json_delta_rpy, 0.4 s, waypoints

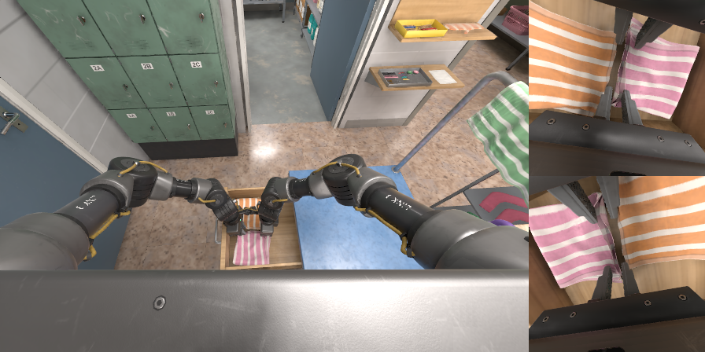R 377 2 769, -8 11 -99, 100 0 -8, 18. L 378 92 770, -8 -23 -97, -100 1 8, 18. Base. Head 0 58. Camera 119 0 1625, 53 0 -85, 0 -100 0

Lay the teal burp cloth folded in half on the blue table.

{"right": {"position": {"x": 11.6, "y": 0.9, "z": 5.1}, "rotation": {"roll": 0.3, "pitch": -4.5, "yaw": 0.2}}, "left": {"position": {"x": 11.1, "y": 0.9, "z": 5.2}, "rotation": {"roll": 0.0, "pitch": -4.5, "yaw": 0.0}}}
